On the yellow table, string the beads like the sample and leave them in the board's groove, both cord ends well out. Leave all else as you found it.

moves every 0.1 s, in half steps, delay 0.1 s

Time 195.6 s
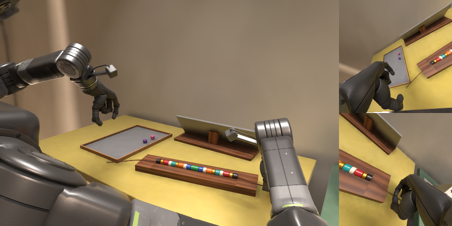C516 R568596399499600500556500583000t518539607i519551608m507543568r490540560l479540554e540570305 L449558438500600500465500406039t515490616i515416617m506457574r490460566l479460559e369526444

R517500468r499501499
R510498480
hold
hold
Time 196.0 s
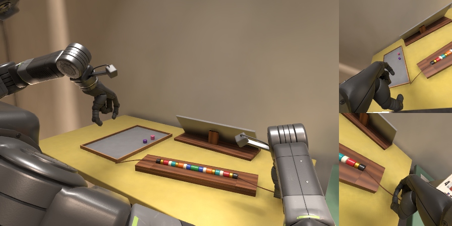C516 R573596393500600501556499583000t518539607i519551608m507544567r490541559l478541554e540570299 L449558438500600500465500406039t515490616i515416617m506457574r490460566l479460559e369526444

hold
hold
R498498499500496500500t500504498i500496498
R498498499500494500500t500495508i498506509m500499502r500500501l501500501
R500498500500498500500t500470518i495532518m500501503r501498503l501499504
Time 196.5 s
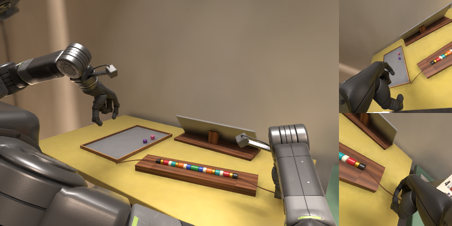C516 R573596393500600501555500583000t517539608i519551609m507544567r490541559l478541554e540570299 L449558438500600500465500406039t515490616i515416617m506457574r490460566l479460559e369526444

R500498500500504500500t498453515i496549514m499500506r501497504l500499503
R498496499500506500500t499459506i498539505r500498503l500500503
R497494498t498478498i501522498m500499504r500500502l500500502
R497486498t499492498i501508498e504490500
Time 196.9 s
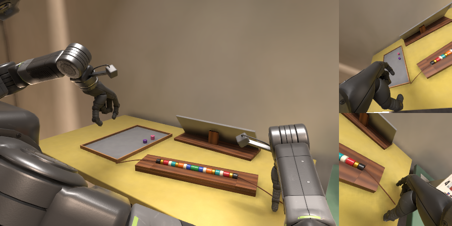C516 R573596393500600500557500583065t516493624i514600625m506544573r490539563l479540558e540570300 L449558438500600500465500406039t515490616i515416617m506457574r490460566l479460559e369526444

R497476498r500501501
R493460493r500501501l500499501
R488446485r500501501
R482430477r500501501
